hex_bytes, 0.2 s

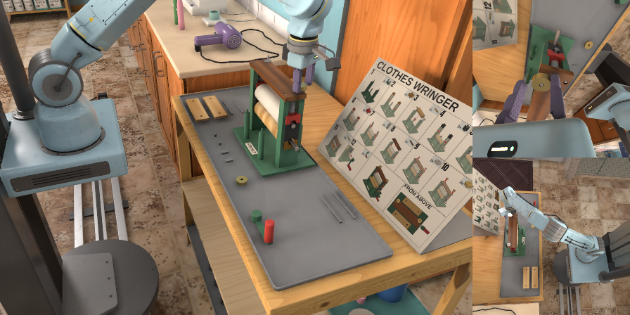R 148 393 836, 0 100 0, -65 0 -76, 41. Base. Camera 644, 0 58 81, 100 -1 0

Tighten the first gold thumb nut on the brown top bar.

80C8088007FE8007766E7800800800
